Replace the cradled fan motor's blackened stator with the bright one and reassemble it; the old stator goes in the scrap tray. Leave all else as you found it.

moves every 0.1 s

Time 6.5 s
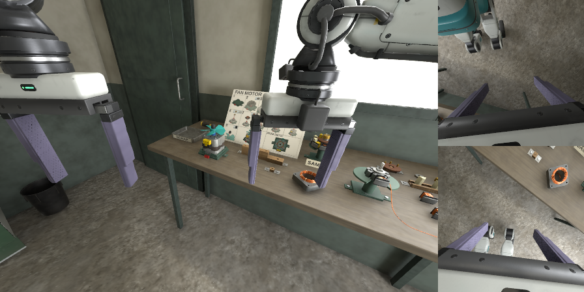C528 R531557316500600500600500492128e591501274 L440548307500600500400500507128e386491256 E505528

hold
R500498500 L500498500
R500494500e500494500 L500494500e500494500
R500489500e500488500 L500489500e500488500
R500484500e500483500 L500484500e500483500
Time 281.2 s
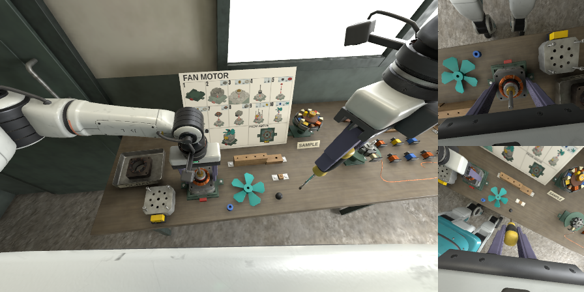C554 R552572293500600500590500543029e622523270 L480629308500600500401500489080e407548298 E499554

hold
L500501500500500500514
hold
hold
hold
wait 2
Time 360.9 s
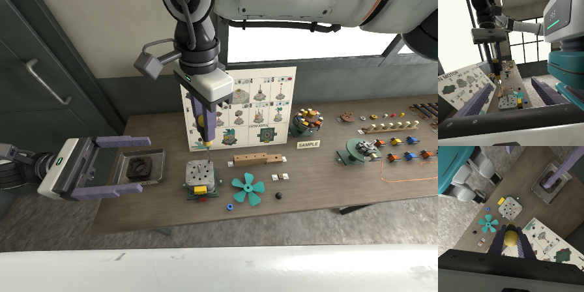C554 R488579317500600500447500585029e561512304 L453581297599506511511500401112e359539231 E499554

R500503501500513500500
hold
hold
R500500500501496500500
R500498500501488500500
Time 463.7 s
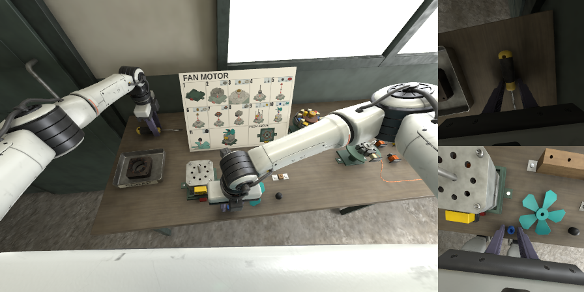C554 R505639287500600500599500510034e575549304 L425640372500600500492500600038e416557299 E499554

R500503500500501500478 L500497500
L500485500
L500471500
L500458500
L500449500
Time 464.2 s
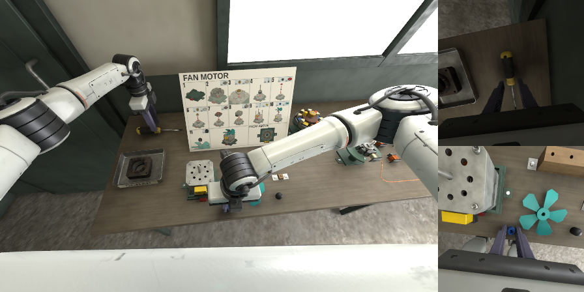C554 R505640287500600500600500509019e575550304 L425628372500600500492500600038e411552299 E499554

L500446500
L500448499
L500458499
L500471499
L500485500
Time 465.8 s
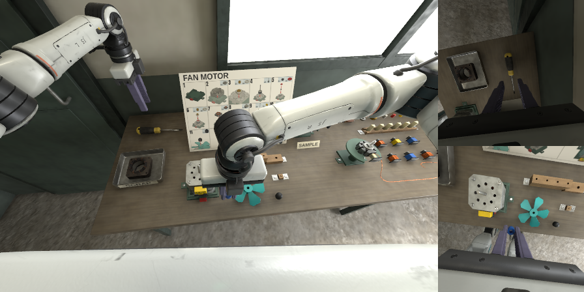C554 R503614289499600501600501509019e575534305 L425602372500600500492500600038e408540299 E499554

R475463522e478477503
R468476528
R464488532
R466496530
R471500525
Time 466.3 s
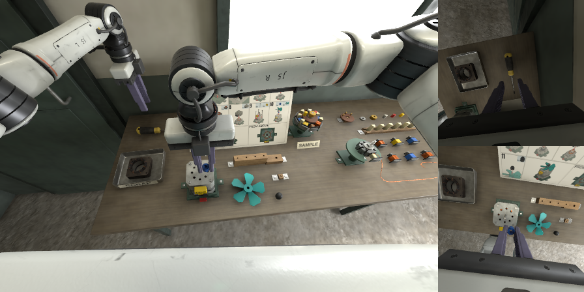C554 R486599305500600499600500509019e560528307 L425602372500600500492500600038e408540299 E499554

R482507516
R492513507
R498510502
hold
hold
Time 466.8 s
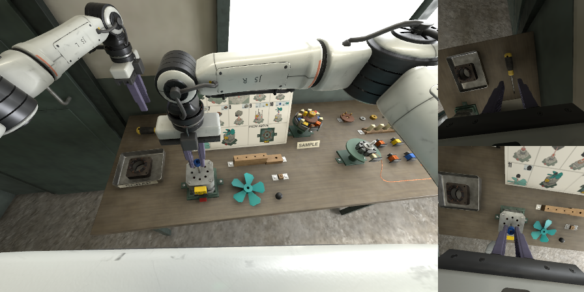C554 R480603309500600500600500509019e555530307 L425602372500600500492500600038e408540299 E499554

hold
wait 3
R501502500
R502504500
R501506500499500500500
R500506500
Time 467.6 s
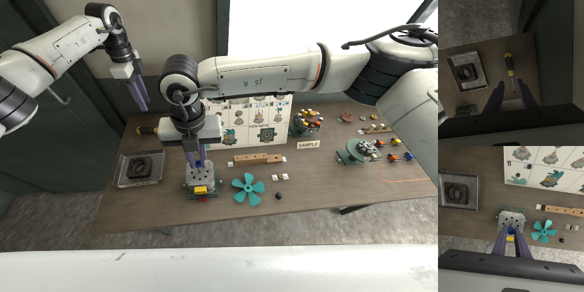C554 R481605309500600500600500509019e556531307 L425602372500600500492500600038e408540299 E499554

R500506499
R500505499
R500503500
hold
hold
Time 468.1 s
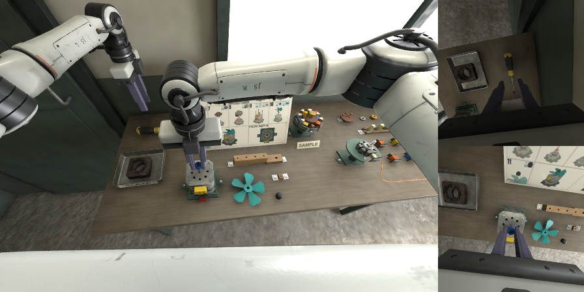C554 R481607309500600499600500509019e556532307 L425602372500600500492500600038e408540299 E499554

R500508500
R500515500
R500517500
R500515500
R500511500
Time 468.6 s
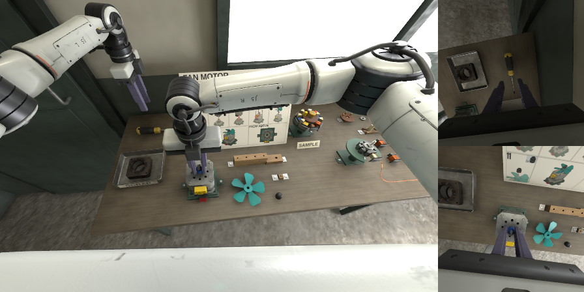C554 R481614309500600499600500509019e555536307 L425602372500600500492500600038e408540299 E499554

R500507500
hold
R500501500
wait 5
R500500500500500500510
R500500500500500500507
hold
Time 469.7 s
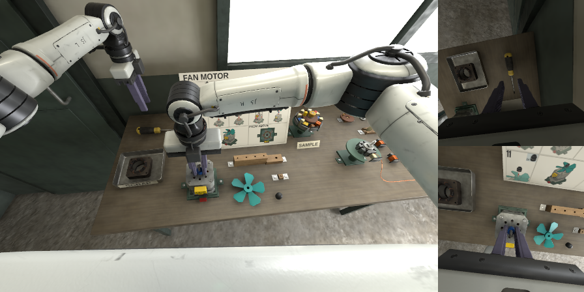C554 R481615309500600499600500509019e555537307 L425602372500600500492500600038e408540299 E499554

hold
hold
hold
R500494500
R500482500
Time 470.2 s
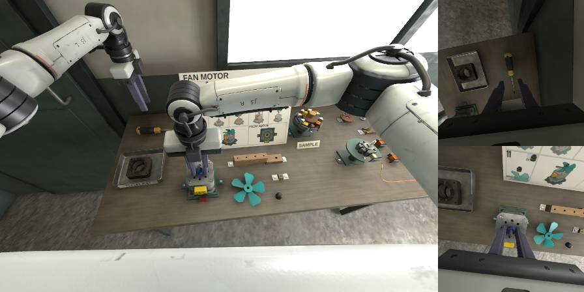C554 R481614309500600499600500509026e555536307 L425602372500600500492500600038e408540299 E499554

R504473500
R511469499
R523475496
R537489494
R546500493
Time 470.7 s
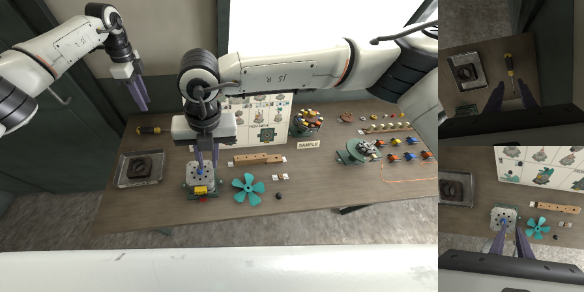C554 R488602308499600500600501509026e566530306 L425602372500600500492500600038e408540299 E499554

R549503493500500499500
R547507493500500499503
R544514493
R538524494499500499516e535508486
R529534495
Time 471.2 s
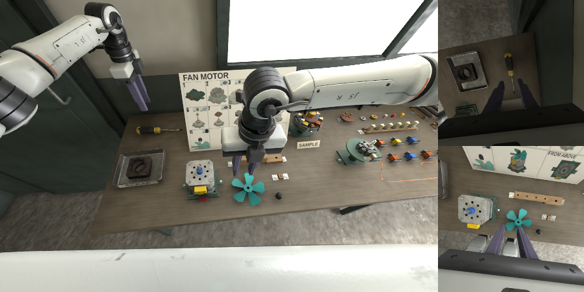C554 R515608304500600500600500509042e590531300 L425601372500600500492500600038e408540299 E499554

R518534497500500499505
R511527498
R507517499500500500500
R502507500
hold
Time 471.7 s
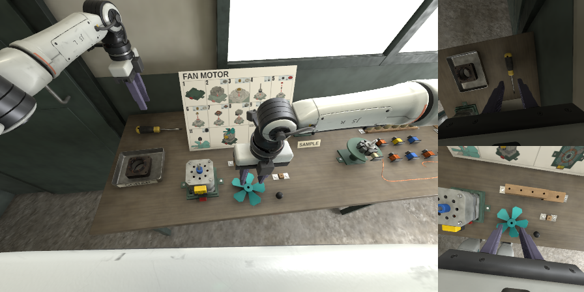C554 R522620303500600500600500509047e595537297 L425601372500600500492500600038e408539299 E499554

R500500500
hold
hold
hold
R501511501500500500492
R502523502
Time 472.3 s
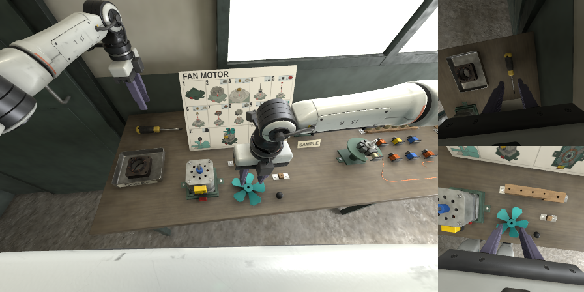C554 R522621303500600500600500509047e595538297 L425601372500600500492500600038e408539299 E499554

R501528502e496510501
R500527501e495510501
R500522500
R500516500
R500508501
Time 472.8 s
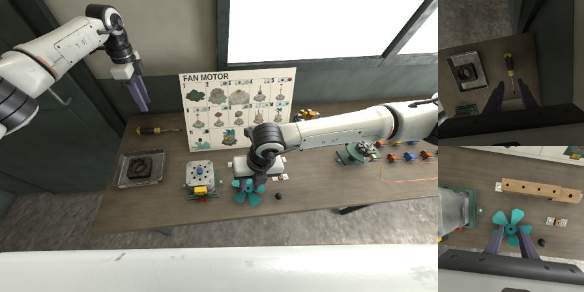C554 R522636303500600500600500509039e593546297 L425603372500600500492500600038e408540299 E499554

hold
hold
R500500499500500500485
hold
hold
hold
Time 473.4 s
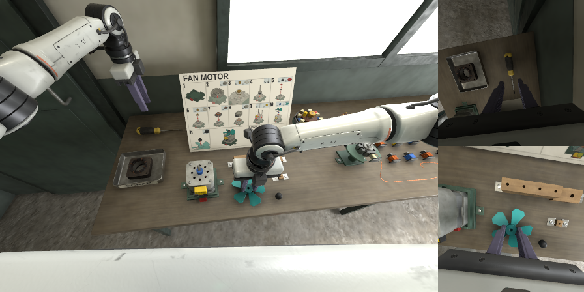C554 R522637303500600500600500509031e593546297 L425602372500600500492500600038e408540299 E499554

hold
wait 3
R500488500
R499474501
R497462501
R493454501
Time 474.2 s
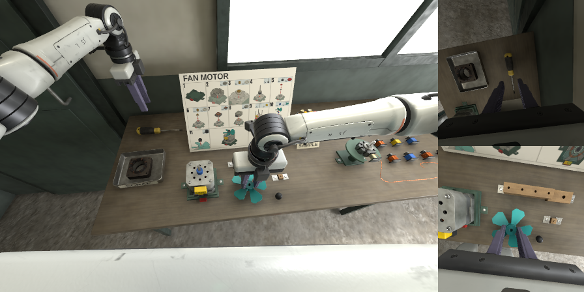C554 R522627303500600500600500509030e594541297 L425602372500600500492500600038e408540299 E499554

R490451502
R487452502
R480456502
R471462504
R461474506e463482513
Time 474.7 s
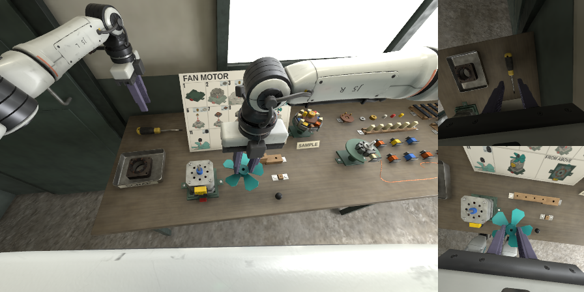C554 R514603304500600500600500509030e586529301 L425602372500600500492500600038e408540299 E499554

R454485506e454490514
R452492506e452497512
R452496507e455497508
R457499506
R465502505
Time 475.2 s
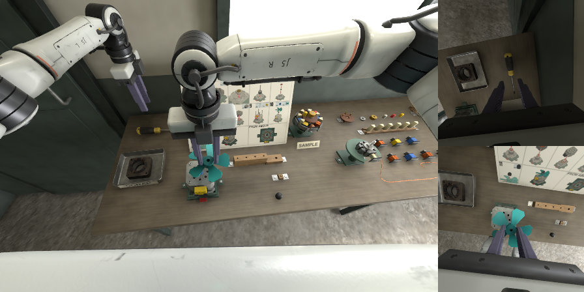C554 R489597308501600499600499509030e561525306 L425602372500600500492500600038e408540299 E499554

R479508503
R492512501
R499509500
hold
hold
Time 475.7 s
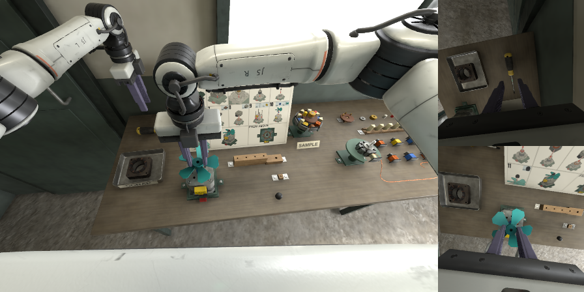C554 R481600309500600500600500509030e556527307 L425602372500600500492500600038e408540299 E499554

hold
hold
R500502501
R499504501
R499505501
R500505500
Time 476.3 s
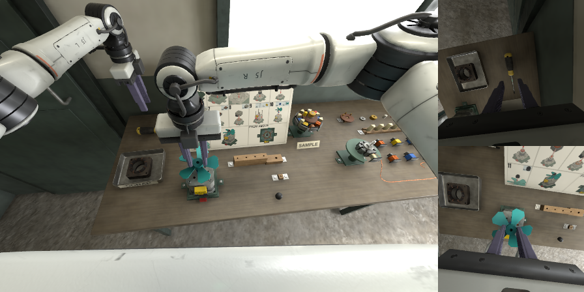C554 R481602309500600500600500509030e556528307 L425602372500600500492500600038e408540299 E499554

R500506500
R500506500
hold
hold
hold
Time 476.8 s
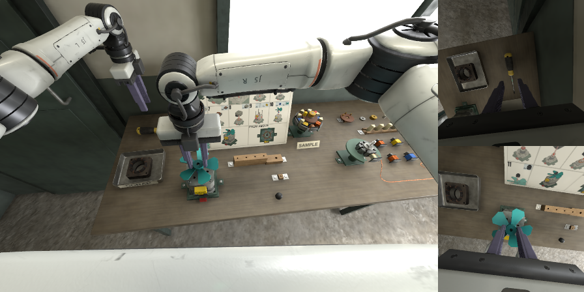C554 R481604309500600500600500509030e555529307 L425602372500600500492500600038e408540299 E499554

R500506500
R500512500
R500512500
R500507500
R500504500
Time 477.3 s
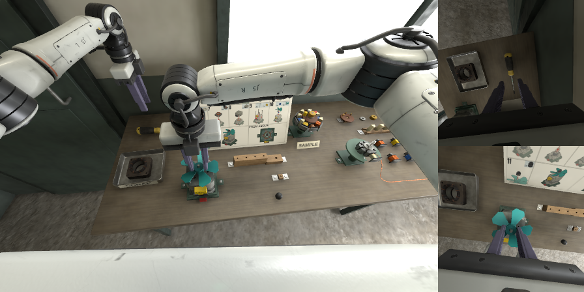C554 R481608309500600500600500509030e555532307 L425602372500600500492500600038e408540299 E499554

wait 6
R500501500500500500510
R500501500500500500507
hold
hold
hold
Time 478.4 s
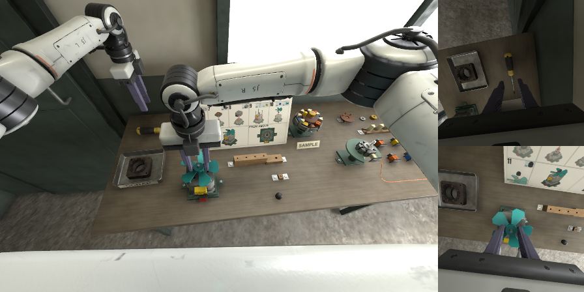C554 R481608309500600500600500509037e555532307 L425602372500600500492500600038e408540299 E499554

hold
R502494500
R504481499
R516479497
R537489493
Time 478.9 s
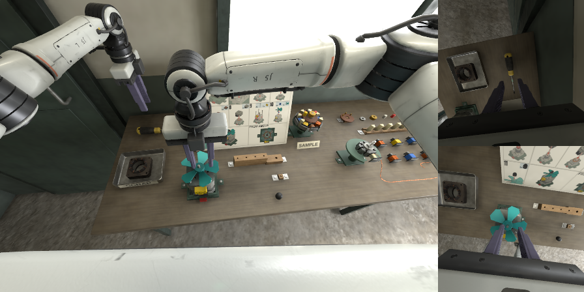C554 R486602308500600500600500509037e559528307 L425602372500600500492500600038e408540299 E499554

R551498491
R554501490
R554502489
R554502489
R555502490
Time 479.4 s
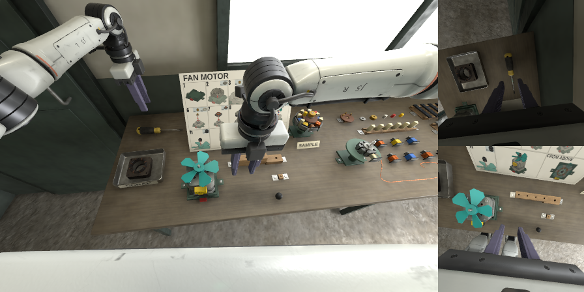C554 R516603302499600500600501509037e588529300 L425602372500600500492500600038e408540299 E499554

R555502490e551499471
R552508490e547500468
R549517490e543509466
R542528491499500499505e533516470
R534539494e524519476
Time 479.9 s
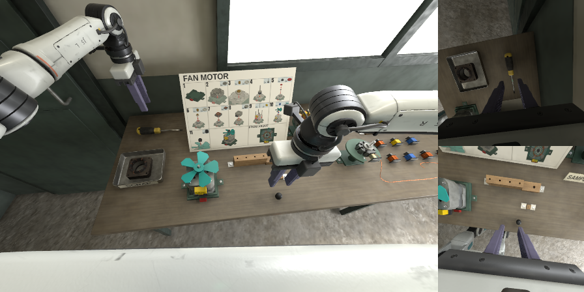C554 R542613297500600500600500509037e613533283 L425602372500600500492500600038e408540299 E499554

R524540496500500499506e515518482
R517532497e510512488
R510519498
R504508499
hold
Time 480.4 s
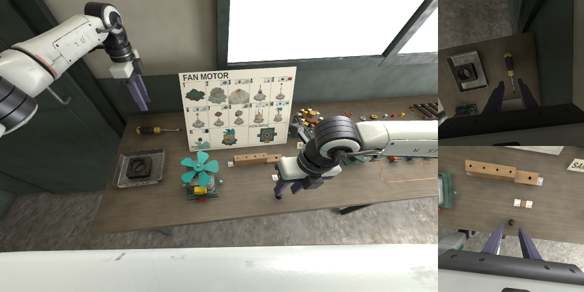C554 R549624296500600500600500509043e619538277 L425602372500600500492500600038e408540299 E499554

hold
hold
hold
R500511502500500500493
R501523504
R501528503
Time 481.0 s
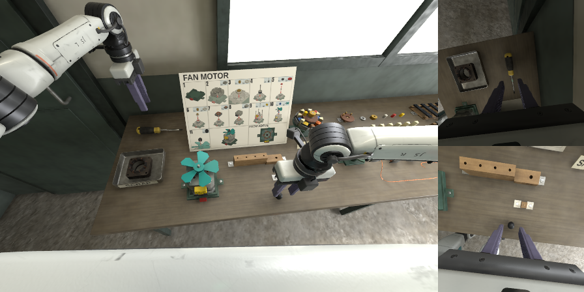C554 R549629297500600500600500509043e618540278 L425602372500600500492500600038e408540299 E499554

R500527502
R500522500
R500515500
R500508500
hold
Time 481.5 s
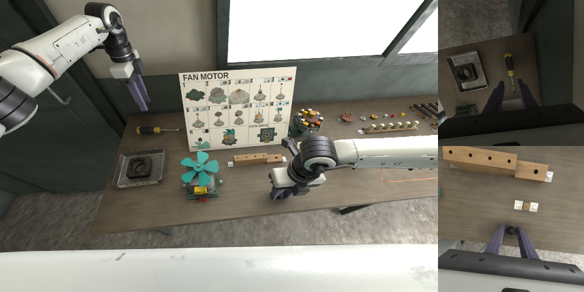C554 R549640297500600500600500509036e616545279 L425602372500600500492500600038e408540299 E499554

hold
R500500500500500500463
hold
hold
hold
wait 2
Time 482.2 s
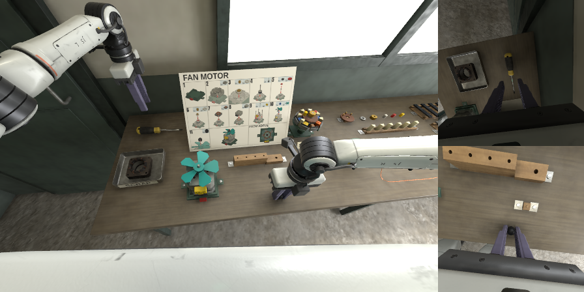C554 R549640297500600500600500509021e616545279 L425602372500600500492500600038e408540299 E499554

hold
hold
R500487500
R498472501
R494461501
R489455501
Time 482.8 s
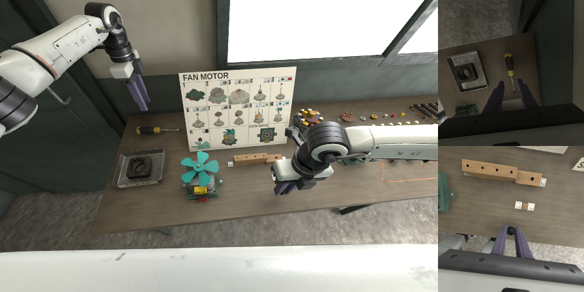C554 R547629298500600500600500509021e617541278 L425602372500600500492500600038e408540299 E499554

R485452503e494477510
R482453504e489476513
R475457504e482479519
R467464505e474483525
R459475507e465487530
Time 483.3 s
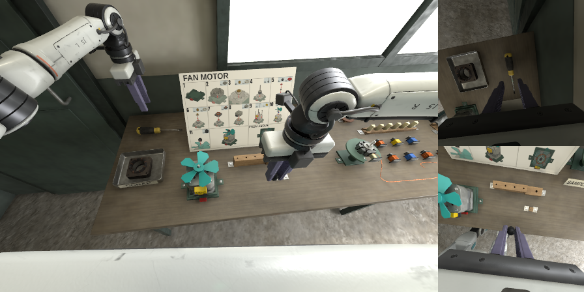C554 R533604300501600500600499509021e608530287 L425602372500600500492500600038e408540299 E499554

R453485509e459490531
R451493509e454494529
R450497509e452498525
R449498509e454497520
R449499508
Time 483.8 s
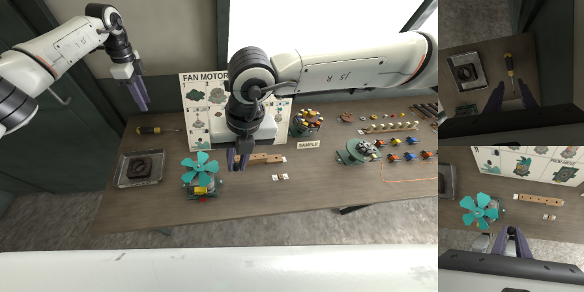C554 R505600305501600499600499509021e582526302 L425602372500600500492500600038e408540299 E499554

R449498509
R450499509
R456500508
R465502506
R479508504
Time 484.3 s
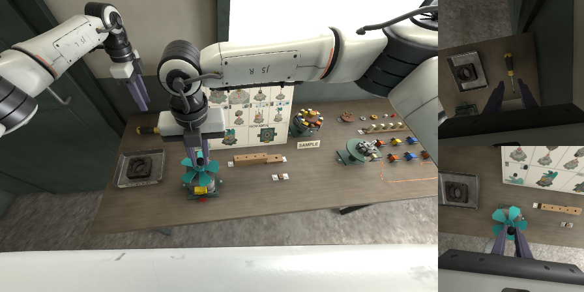C554 R483600308501600499600499509021e557527307 L425602372500600500492500600038e408540299 E499554

R492513502
R498509501
hold
hold
hold
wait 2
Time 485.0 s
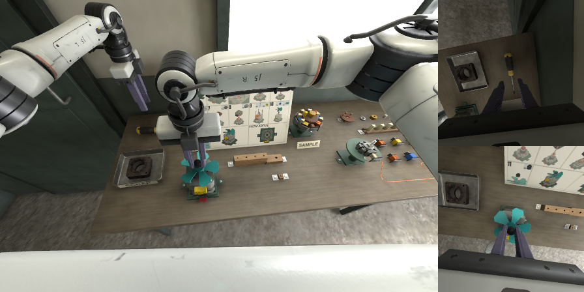C554 R481603309500600500600500509021e555529307 L425602372500600500492500600038e408540299 E499554

R501503501
R501505501
R500506501
R500506501
R500504500
